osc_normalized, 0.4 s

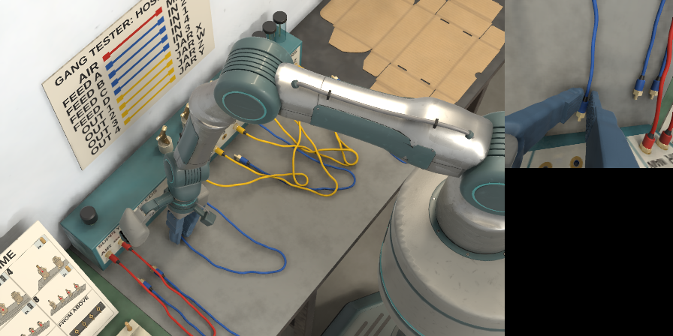R 560 268 12, 4 24 -97, 17 95 25, 10. Camera -46 659 1502, 34 -37 -87, -77 -64 -3

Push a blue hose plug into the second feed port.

[-0.001, 0.000, 0.033, 0.000, 0.000, 0.000, 1.00]
